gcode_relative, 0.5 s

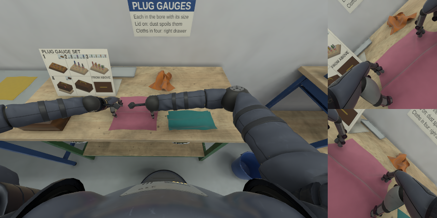R 522 71 929, 1 0 -100, 99 10 1, 87, tips 15 -5 125, 24 96 126, 7 98 125, -10 40 65, -21 39 59. L 518 289 930, 1 0 -100, -99 11 -1, 70, tips 15 -4 125, 24 -88 125, 6 -90 125, -10 -40 65, -21 -39 59. Base. Head 0 54. Camera 122 0 1493, 58 0 -81, 0 -100 0

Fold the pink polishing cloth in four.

T1 G91 G1 X0.4 Y-1.4 Z0.3 A0.0 B0.0 C0.0 S78.9
T1 M100 (thumb) 0.2 5.3 0.0
T1 M100 (index) 0.0 -5.0 0.0
T1 M100 (middle) -0.1 -4.6 0.0
T2 G91 G1 X1.7 Y0.7 Z0.6 A0.0 B0.0 C0.5 S54.5
T2 M100 (thumb) 0.1 -7.0 0.0
T2 M100 (index) 0.0 4.4 0.0
T2 M100 (middle) 0.0 4.5 0.0
T2 M100 (ring) -0.5 0.0 -1.3
